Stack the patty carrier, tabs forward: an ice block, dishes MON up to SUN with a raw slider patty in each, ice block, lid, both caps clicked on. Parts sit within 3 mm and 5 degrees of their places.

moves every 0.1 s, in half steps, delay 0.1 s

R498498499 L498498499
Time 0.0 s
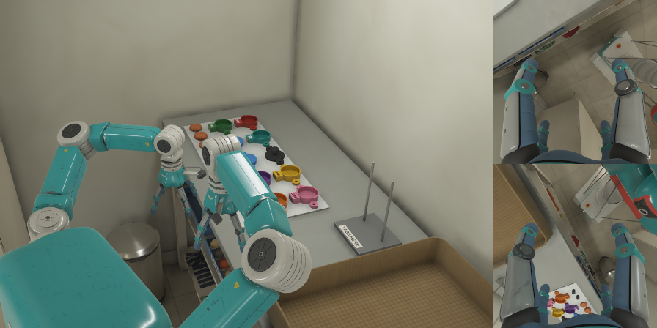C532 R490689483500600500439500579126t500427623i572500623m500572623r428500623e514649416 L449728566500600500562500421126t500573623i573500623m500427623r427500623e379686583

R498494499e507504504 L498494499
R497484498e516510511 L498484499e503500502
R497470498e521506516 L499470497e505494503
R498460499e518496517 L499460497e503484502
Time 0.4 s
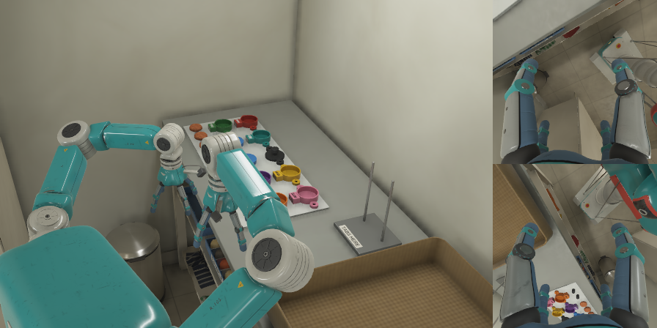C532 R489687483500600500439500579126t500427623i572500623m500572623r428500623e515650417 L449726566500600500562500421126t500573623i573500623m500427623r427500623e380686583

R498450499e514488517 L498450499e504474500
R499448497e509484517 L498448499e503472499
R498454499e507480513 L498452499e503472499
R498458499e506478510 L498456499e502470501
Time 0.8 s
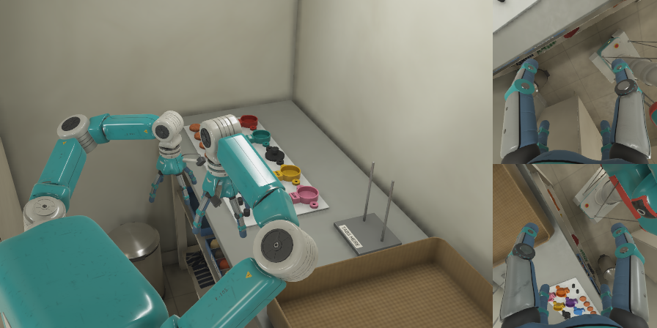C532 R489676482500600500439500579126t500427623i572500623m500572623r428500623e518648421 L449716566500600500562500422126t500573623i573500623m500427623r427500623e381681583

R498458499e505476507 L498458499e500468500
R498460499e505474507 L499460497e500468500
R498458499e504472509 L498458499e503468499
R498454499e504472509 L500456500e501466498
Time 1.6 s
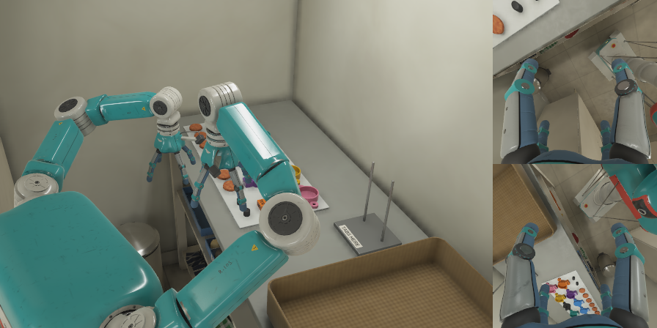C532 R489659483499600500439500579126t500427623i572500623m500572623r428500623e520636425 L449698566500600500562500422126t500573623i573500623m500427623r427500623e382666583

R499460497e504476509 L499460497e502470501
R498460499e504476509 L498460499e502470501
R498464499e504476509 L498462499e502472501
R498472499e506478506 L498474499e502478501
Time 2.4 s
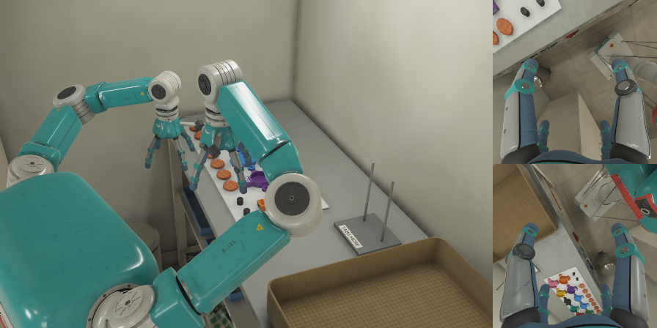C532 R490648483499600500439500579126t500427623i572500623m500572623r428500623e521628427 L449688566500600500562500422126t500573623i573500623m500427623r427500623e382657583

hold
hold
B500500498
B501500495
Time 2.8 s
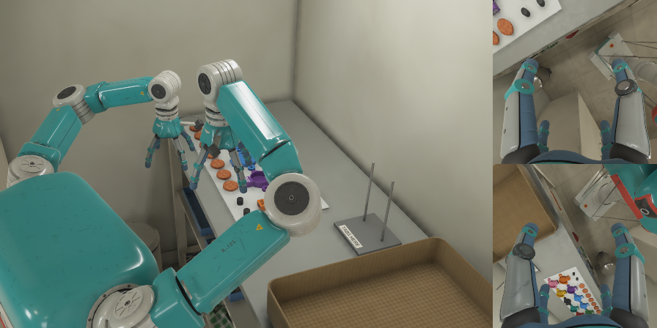C532 R489648483500600500439500579126t500427623i572500623m500572623r428500623e521628427 L449688566500600500562500422126t500573623i573500623m500427623r427500623e382657583

B501500489
B501500482
B502499476
R497496496 L499496497 B503498473
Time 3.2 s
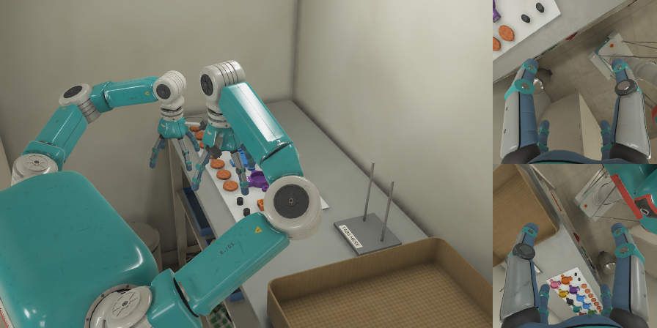C532 R491648480500600500443500582126t500427623i572500623m500572623r428500623e520628423 L454688565500600500558500419126t500573623i573500623m500427623r427500623e389657585

L503498499 B503497469
B504496464
R501498498 B505495460
B505494458
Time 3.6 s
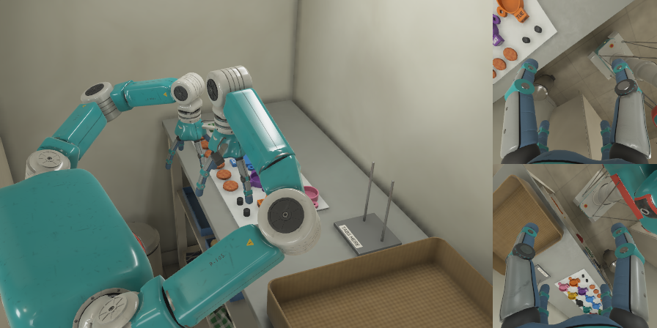C532 R495648473500600500451500587126t500427623i572500623m500572623r428500623e519628416 L467688562500600500550500414126t500573623i573500623m500427623r427500623e401657587

B505492456
B505491452
L501498498 B505489449
B506487444
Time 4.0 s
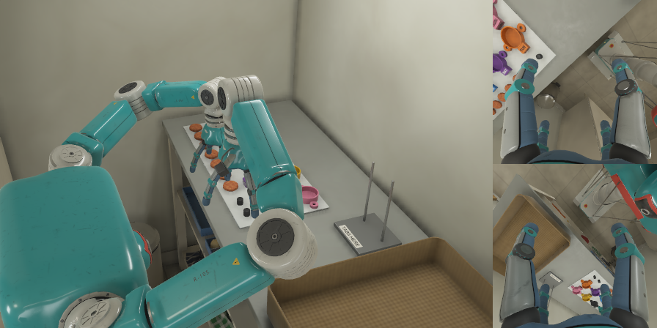C532 R500648463500600500465500594126t500427623i572500623m500572623r428500623e515628403 L485688555500600500537500407126t500573623i573500623m500427623r427500623e423657590

B506485441
R501498498 B506483441
B507480439
B508478437
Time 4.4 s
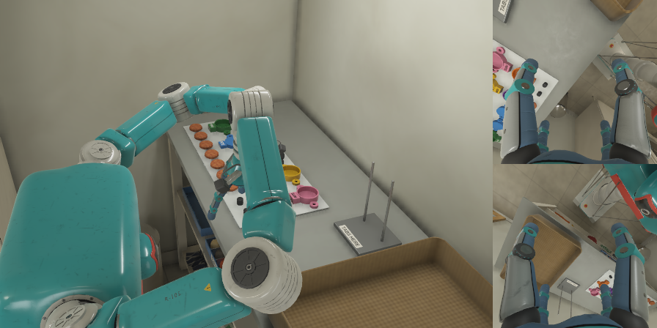C532 R503648445500600500488500599126t500427623i572500623m500572623r428500623e503628381 L511688538500600500513500401126t500573623i573500623m500427623r427500623e463657586

L502498497 B509475439
R501498498 B510473438
B511470438
B512467439
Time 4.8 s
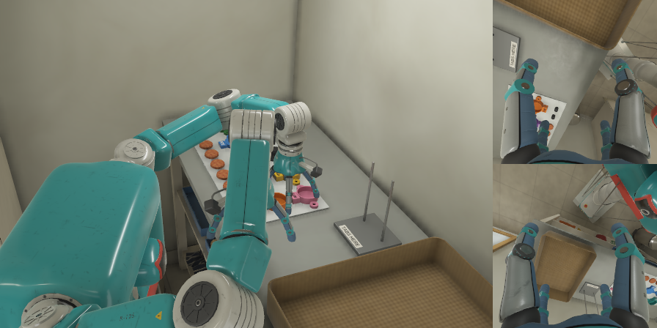C532 R503648426500600500513500599126t500427623i572500623m500572623r428500623e487628365 L533688514500600500489500401126t500573623i573500623m500427623r427500623e498657573

B514465438
B515463437
B514461435
B514458434
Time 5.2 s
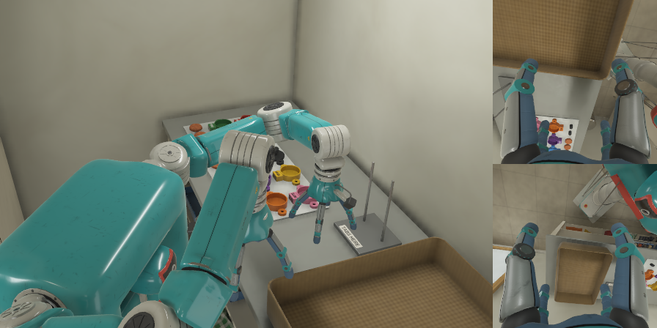C532 R500648407500600500537500593126t500427623i572500623m500572623r428500623e469628352 L551688485500600500464500407126t500573623i573500623m500427623r427500623e532657551

B514456436
B514453437
L501498498 B513451436
R498498499 B512448437
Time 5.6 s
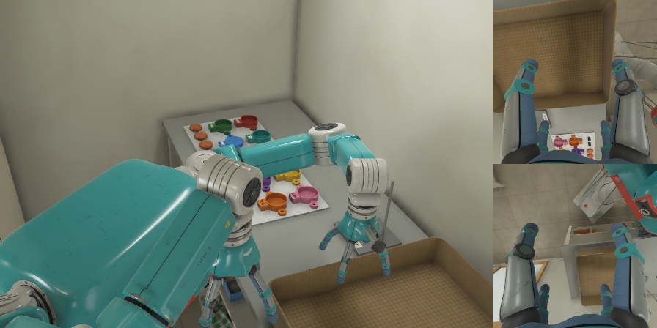C532 R493648389500600500559500581126t500427623i572500623m500572623r428500623e449628344 L562688451500600500442500419126t500573623i573500623m500427623r427500623e560657520

B512446439
B512443442
B511441443
B510438444
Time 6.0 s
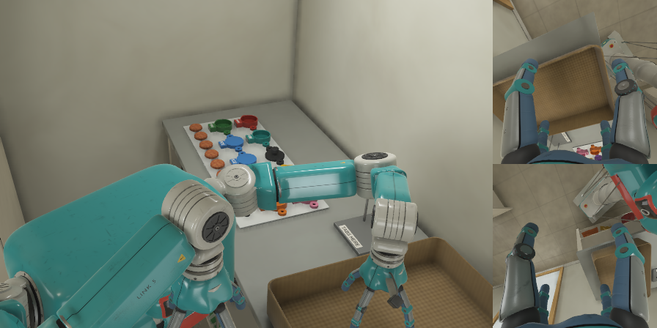C532 R483648374500600500577500564126t500427623i572500623m500572623r428500623e429628340 L565688418500600500424500435126t500573623i573500623m500427623r427500623e579657485

B510436447
B509433450
B508431453
B508429456
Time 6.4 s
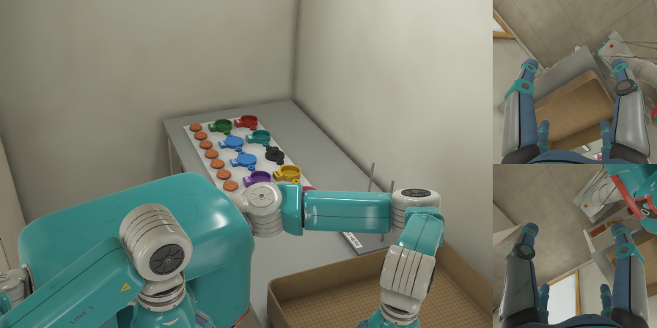C532 R471648362500600500589500546126t500427623i572500623m500572623r428500623e411628341 L560688387500600500412500453126t500573623i573500623m500427623r427500623e589657450

B507426460
L499498502 B506424463
B505422467
B504420471
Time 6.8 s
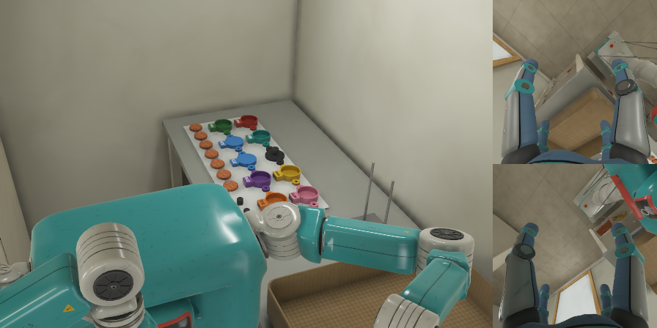C532 R461648355500600500595500531126t500427623i572500623m500572623r428500623e400628343 L553688366500600500406500467126t500573623i573500623m500427623r427500623e591657426

B503418476
B503416481
B504415485
B505413490
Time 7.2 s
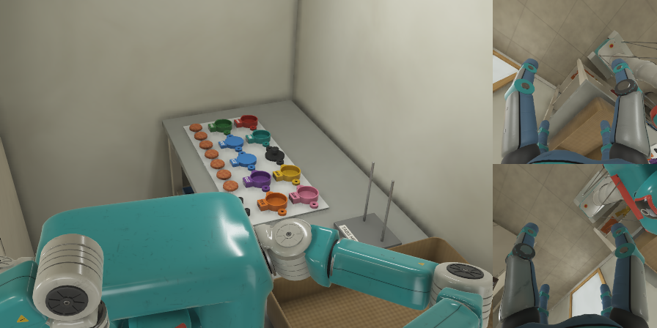C532 R451648351500600500599500517126t500427623i572500623m500572623r428500623e387628349 L544688348500600500402500481126t500573623i573500623m500427623r427500623e589657399

B506412494
B506411493
B507411494
R497498498 B508410506
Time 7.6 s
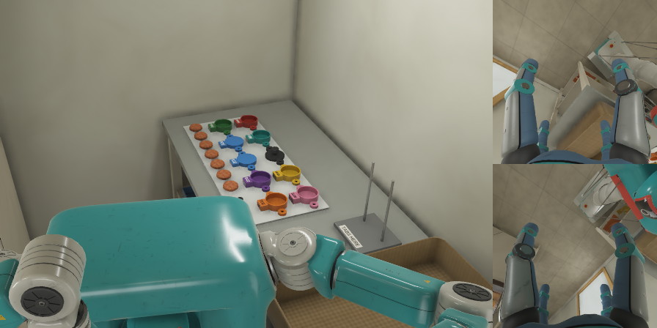C532 R446648351500600500599500511126t500427623i572500623m500572623r428500623e383628351 L539688342500600500401500487126t500573623i573500623m500427623r427500623e588657391

B507409513
L503496506
B498409514
B486412489
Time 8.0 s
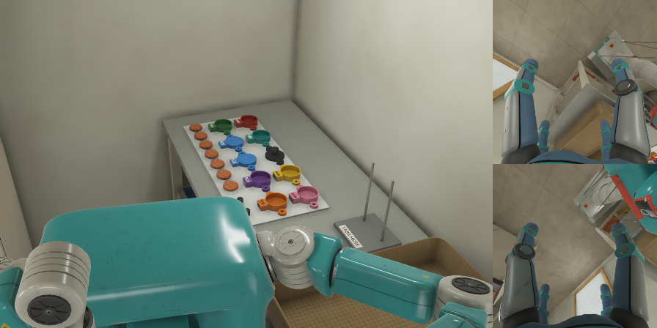C532 R451648350500600501598500518126t500427623i572500623m500572623r428500623e387628348 L544688348500600500402500481126t500573623i573500623m500427623r427500623e589657400

L494496503 B479414484
B473415489
B465416494
B458417497
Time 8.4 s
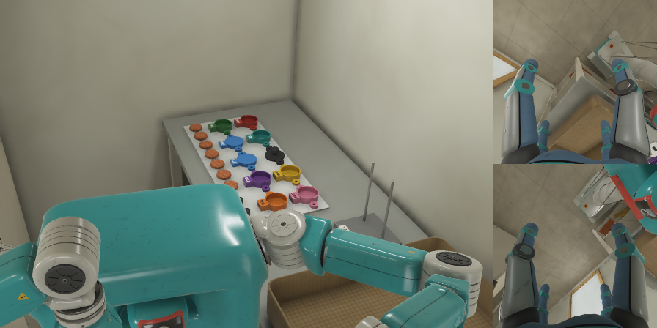C532 R450648361500600501598500520126t500427623i572500623m500572623r428500623e387628356 L543688361500600500402500479126t500573623i573500623m500427623r427500623e588657411

B451418499
L497496505 B445420501
B440422504
B436424505
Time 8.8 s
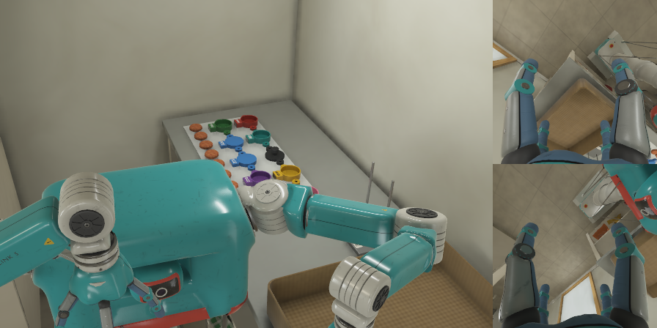C532 R449648389500600501596500528126t500427623i572500623m500572623r428500623e386628380 L542688396500600500404500471126t500573623i573500623m500427623r427500623e582657452

B434426506
R498498503 B433428507
B432430508
R502498501 B432432507
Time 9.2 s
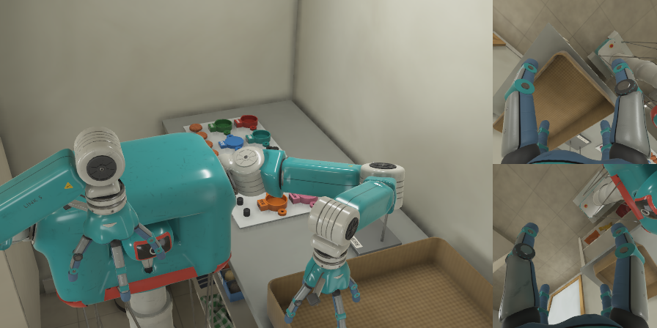C532 R446648416500600500594500535126t500427623i572500623m500572623r428500623e385628399 L538688430500600500407500464126t500573623i573500623m500427623r427500623e575657483

B434434506
B437436506
B440438505
B444440502
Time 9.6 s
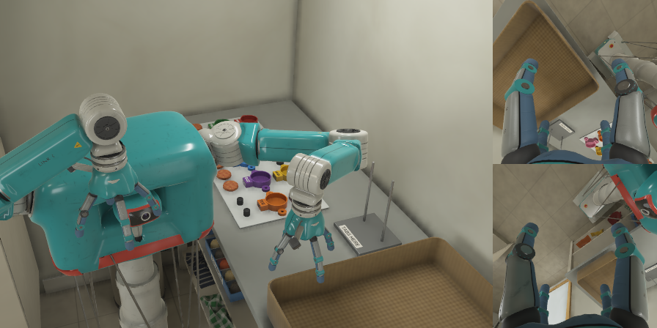C532 R441648444500600500591500542126t500427623i572500623m500572623r428500623e381628422 L531687465500600500410500456126t500573623i573500623m500427623r427500623e564657522

B449441500
L501498498 B455443497
B461444494
B468445491
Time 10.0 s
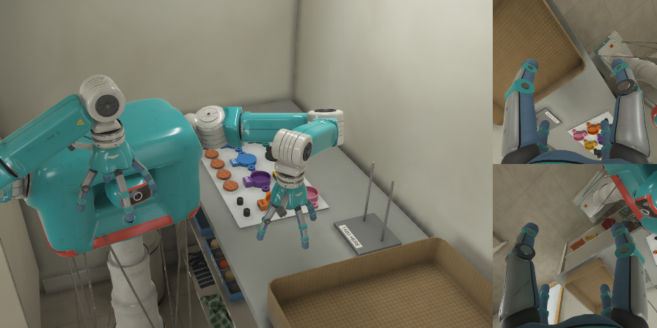C532 R437648463500600500588500547126t500427623i572500623m500572623r428500623e378628439 L526688489500600500413500451126t500573623i573500623m500427623r427500623e554657550

B476446487
B484447483
hold
hold
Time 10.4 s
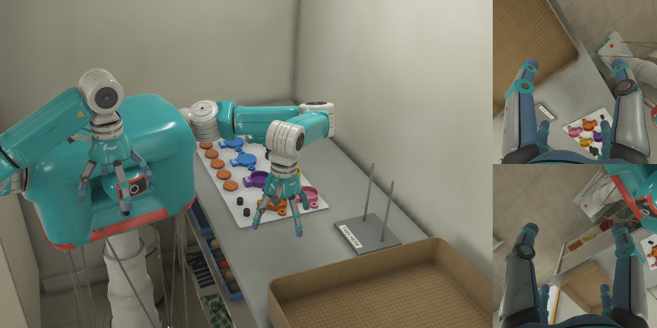C532 R434648469500600500588500547126t500427623i572500623m500572623r428500623e374628446 L522688495500600500413500451126t500573623i573500623m500427623r427500623e550657558

hold
hold
hold
hold
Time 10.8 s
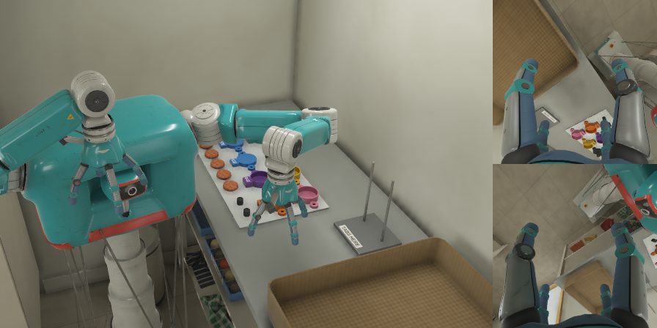C532 R432648467500600501589500545126t500427623i572500623m500572623r428500623e371628447 L521688491500600500411500454126t500573623i573500623m500427623r427500623e550657554

hold
L499498502
hold
B500500500
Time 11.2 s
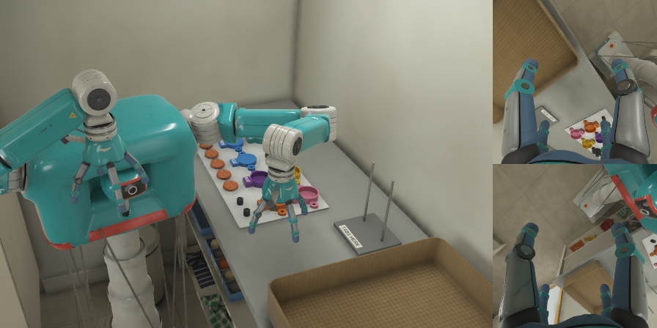C532 R432648468500600500589500546126t500427623i572500623m500572623r428500623e372628446 L522688493500600500412500453126t500573623i573500623m500427623r427500623e550657555

hold
L501498498
R493498501500502500500 L492494493499500502500
L484488500498500503500
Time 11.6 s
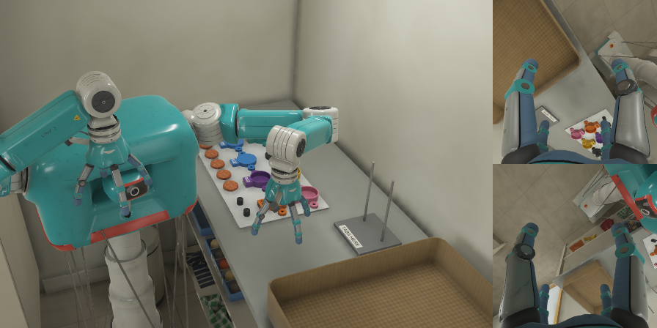C532 R433648466500600501589500545126t500427623i572500623m500572623r428500623e373628446 L522688492500600500412500453126t500573623i573500623m500427623r427500623e550657555

L490488506497496505500
R504498500500498500500 L495490504497494505500e503508506
L492488502496494507500e502512501
R499498502 L486484504498494508500e502510501
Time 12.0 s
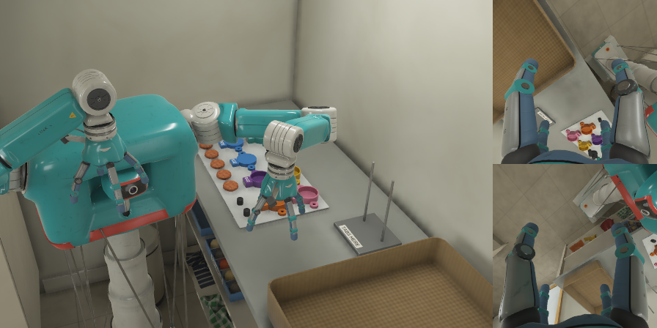C532 R432648467500600501589500546126t500427623i572500623m500572623r428500623e372628446 L520686492495600498414495450126t500573623i573500623m500427623r427500623e550658555

R499496506 L483480509497494510500e503508504
L483478509496492511500e503510504
R502498501 L484478507495492513500e503512504
L483476506495490513500e503512506
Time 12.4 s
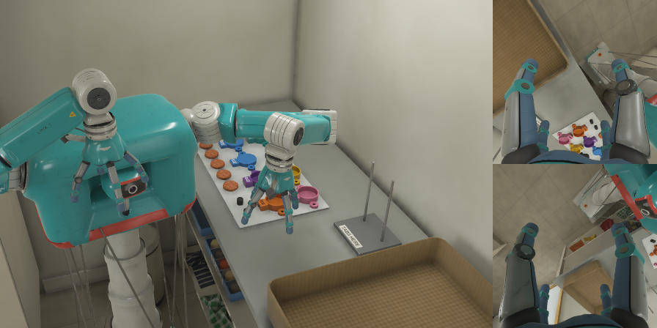C532 R432648468500600500589500546126t500427623i572500623m500572623r428500623e372628446 L516682494489599495417488446126t500573623i573500623m500427623r427500623e551659555

L482472508494490515500e502508505
L483468511496490516500e503514506
L482466513495488518500e503516504
L481464514496488520500e503516506
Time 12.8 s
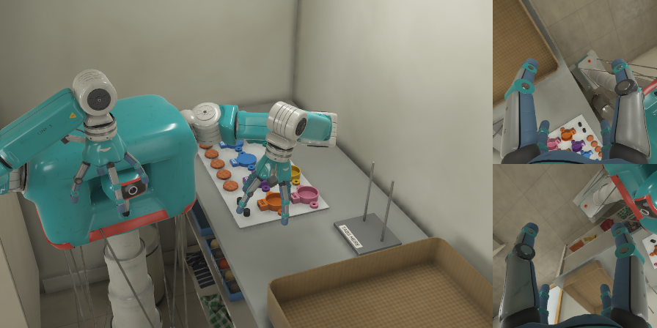C532 R432648468500600500589500546126t500427623i572500623m500572623r428500623e372628447 L512676495478597489423476441126t500573623i573500623m500427623r427500623e551662556

L483464518496488520500e503518506
L484460521496488520500e502514508
L485460523497488521500e504516509
L487456527496486523500e501522507
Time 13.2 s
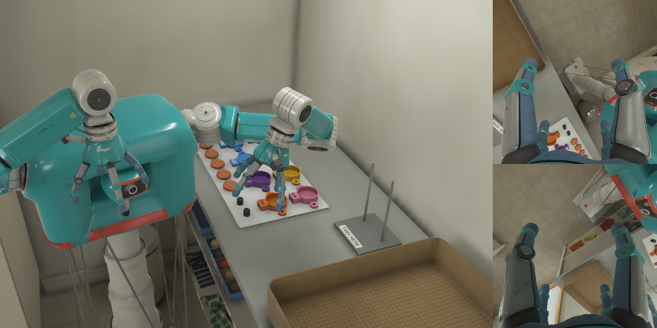C532 R432648468500600501589500546126t500427623i572500623m500572623r428500623e372628446 L508668499463591483435461434126t500573623i573500623m500427623r427500623e552666558

Re503500499 L490454531497486526500e503520511
L489456535497488526500e501518510
L492452539497488526500e502520513
L495454545499488527500e502522513
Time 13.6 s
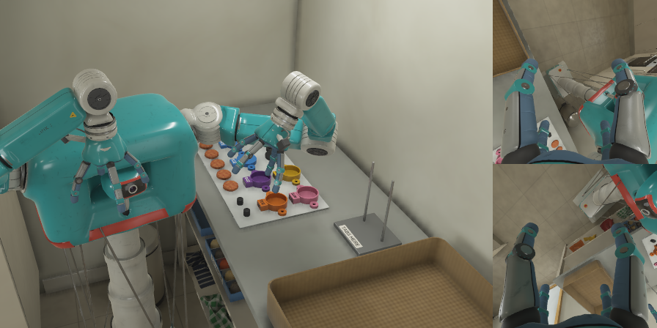C532 R432648468500600500589499546126t500427623i572500623m500572623r428500623e372628446 L506658506448582476451448430126t500573623i573500623m500427623r427500623e552670561

L498454549501488528500e502524513
L502454554501488528500e501522514
L504456559501488528500e501526514
L505458565501488528500e502528522
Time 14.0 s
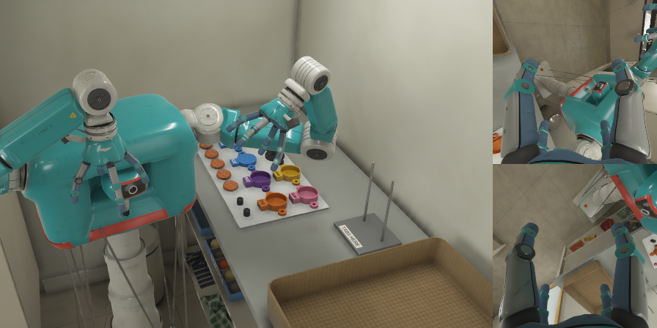C532 R432648468500600500589499546126t500427623i572500623m500572623r428500623e373628446 L506648517435570470470440426126t500573623i573500623m500427623r427500623e553675564

L508462568501490528500e500528516
L510464572501490528500e499528518
L512468578502492529500e499530522
L511472584503492527500e499528527
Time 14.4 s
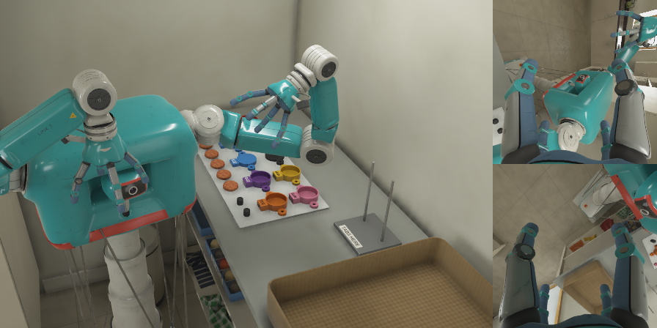C532 R432648468500600501589500546126t500427623i572500623m500572623r428500623e373629446 L508640533424555465489436424126t500573623i573500623m500427623r427500623e553681569

L512478589503492527500e497530526
L512482594502492526500e496530528
L509486599501494523500e496526528
L501488608496500519500e496522523
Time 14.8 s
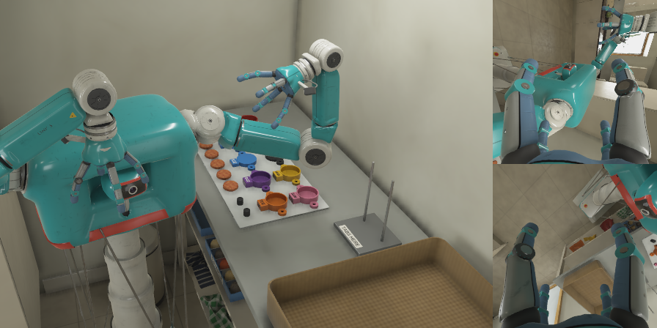C532 R432648468500600501589500546126t500427623i572500623m500572623r428500623e373629446 L510637553417540460506436423126t500573623i573500623m500427623r427500623e552688575

L495488623486510513500e497512517
L484488647469526503500e500500512
L475492669450544488500e506472497
L471500679439558473500
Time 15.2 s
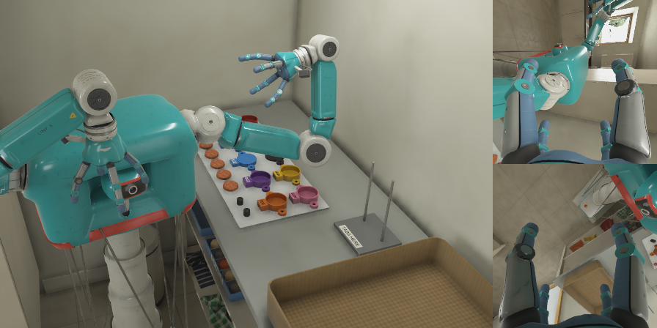C532 R432648468500600501589500546126t500427623i572500623m500572623r428500623e373628446 L508635579411530465501424434126t500573623i573500623m500427623r427500623e552689578

L475512676442566465500
L484526672451570461500
L495538669461570455500e505414503
L506546666472566452500e501414510
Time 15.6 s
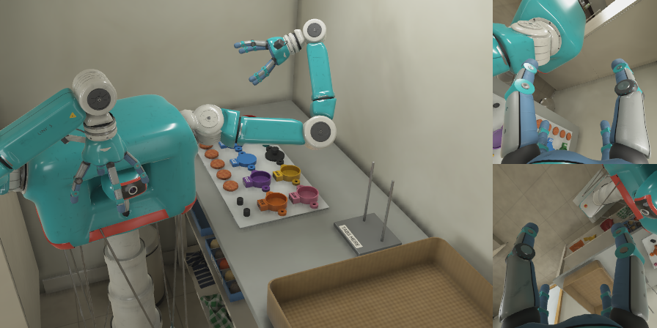C532 R432648468500600500589500546126t500427623i572500623m500572623r428500623e373628446 L504641621413549498452414484126t500573623i573500623m500427623r427500623e554671577

L513552665482562451500e496416528
L513560679491558451500e489414544
L496562692502548460500e482418565
L461552677510534483500e478436572
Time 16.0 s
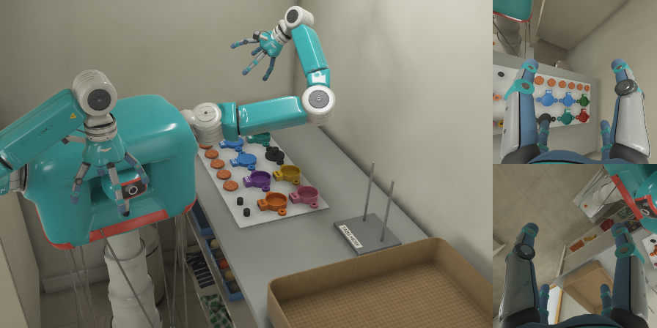C532 R432648467500600501589500546126t500427623i572500623m500572623r428500623e373629446 L506655660438575524426434515126t500573623i573500623m500427623r427500623e552653587

L423530642512522511500e478460568
L401508607510514535500e481476556
L393490585507514550500e483486548
L396476575502518558500e483490543
